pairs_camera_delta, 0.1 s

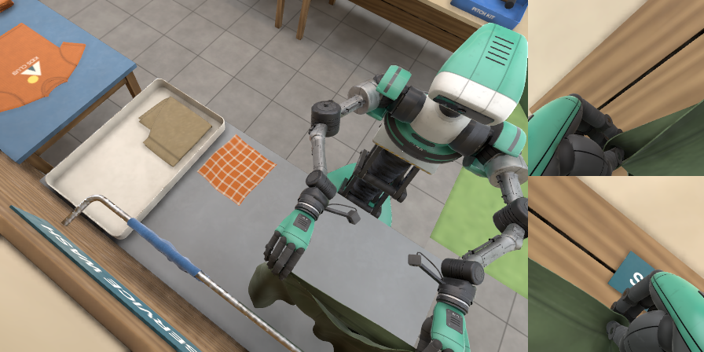R 42 215 683, -43 86 25, -26 15 -95, 0, tips 16 49 121, 20 60 126, 3 56 125, -13 51 122, -28 53 109. L 314 388 622, -44 86 27, 25 -17 95, 0, tips 13 -48 121, 22 -53 125, 2 -55 125, -12 -48 122, -27 -50 109. Base. Camera 1234, 6 -41 -91

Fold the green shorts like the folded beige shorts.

R: position x=-10 y=+15 z=+4 rotation rx=-2.9 ry=-2.0 rz=+0.2 thumb thumb_x=+5 thumb_y=+27 thumb_z=-16 index index_x=-1 index_y=-26 index_z=-11 middle middle_x=+1 middle_y=-9 middle_z=-5 ring ring_x=+0 ring_y=+0 ring_z=+0 little little_x=+0 little_y=+0 little_z=+0 | L: position x=-8 y=+16 z=+3 rotation rx=-3.3 ry=-1.3 rz=+0.9 thumb thumb_x=+7 thumb_y=-28 thumb_z=-18 index index_x=-3 index_y=+21 index_z=-10 middle middle_x=+2 middle_y=+12 middle_z=-6 ring ring_x=+0 ring_y=+0 ring_z=-1 little little_x=+0 little_y=+0 little_z=+0 | base forward=+0 left=+0 turn_left=+0.0
